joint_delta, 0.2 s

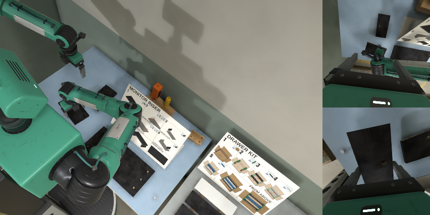R joints 61 -15 -109 80 63 -75 23, 339 230 83, 0 -1 -100, 99 -17 0, 94. L joints 109 60 -112 133 93 -80 71, 419 255 377, 0 -1 -100, -1 -100 1, 110. Torso joints 849. Base. Camera 12 -434 1378, 46 21 -86, 62 -77 14

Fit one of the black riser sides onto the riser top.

R508509497515502509506490 L500488502499502499510500 B501464499
